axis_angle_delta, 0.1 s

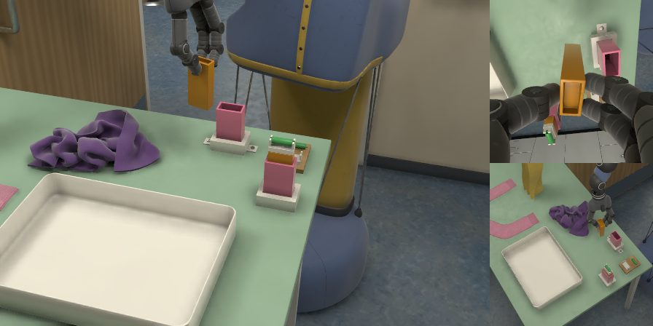R 587 11 245, 0 20 -98, -100 -1 0, 19, tips 0 -21 176, 15 20 178, -15 20 178. Camera 1507 603 803, -71 -38 -60, -48 88 2

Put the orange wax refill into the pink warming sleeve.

position: -5.0 1.6 -0.3; rotation: 0.04 0.16 0.99 7.1; gripper: 0.4; thumb: 0.0 1.4 -0.5; index: 0.0 -1.2 -0.4; middle: 0.0 -1.0 -0.4
